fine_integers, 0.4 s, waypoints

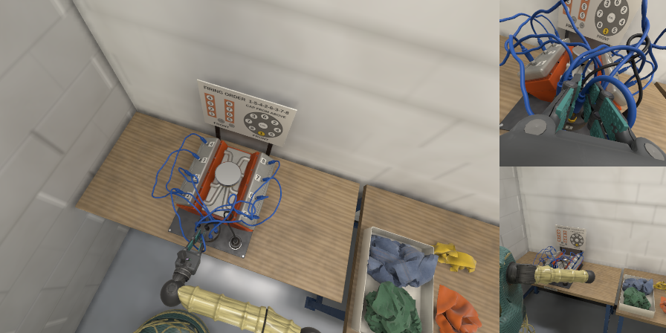R 670 -224 242, 90 -25 -36, -27 -96 0, 15. Base. Camera 533 -369 1303, 40 -3 -91, 6 -100 6
67003,-22391,24239,24481,-3288,16805,1545,0,0,0

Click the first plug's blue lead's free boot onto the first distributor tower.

66884,-22425,23173,24419,-3153,16839,0,-18,0,-1
